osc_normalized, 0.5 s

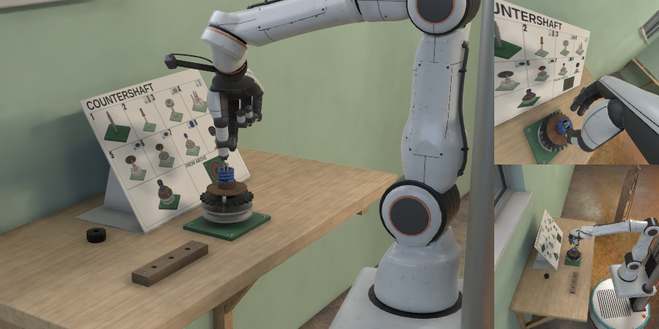R 501 -179 181, 2 0 -100, 28 -96 1, 43, tips 21 35 176, 34 99 178, 9 99 178, -14 57 94, -30 55 84. Base. Camera -124 1343 652, 34 -89 -30, -94 -35 -2

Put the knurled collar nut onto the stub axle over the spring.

[0.000, 0.000, 0.000, 0.000, 0.000, 0.000, -0.31, 0.001, -0.282, 0.003, -0.055, 0.291, -0.002, -0.005, -0.225, -0.386, 0.000, 0.000, 0.000, 0.000, 0.000, 0.000, 0.000, 0.000, 0.000]
